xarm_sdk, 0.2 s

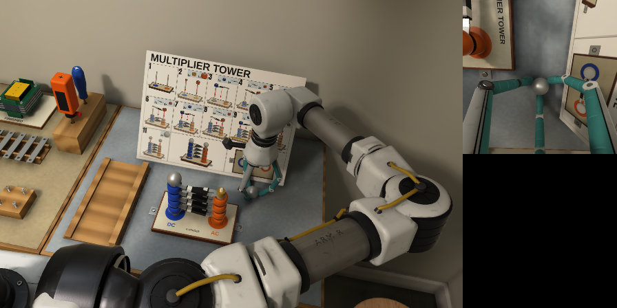R 520 -319 18, 0 0 -100, 86 -52 0, 32, tips 0 -22 200, 20 11 200, -20 11 200. Base. Camera -137 -253 870, 68 0 -74, 10 -99 9
arm.set_servo_cartesian([519.7, -319.2, 17.6, 179.9, -0.1, 58.8])
arm.set_gripper_position(155)
arm.move_thumb(0.0, -21.8, 199.7)
arm.move_index(19.9, 11.0, 199.8)
arm.move_middle(-19.7, 11.0, 199.7)
base.move(0.0, 0.0, 0.0)

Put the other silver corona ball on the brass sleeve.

arm.set_servo_cartesian([519.6, -319.2, 17.4, 179.9, -0.1, 58.8])
arm.set_gripper_position(70)
arm.move_thumb(0.0, -10.8, 196.7)
arm.move_index(8.9, 5.0, 195.8)
arm.move_middle(-8.7, 5.0, 195.7)
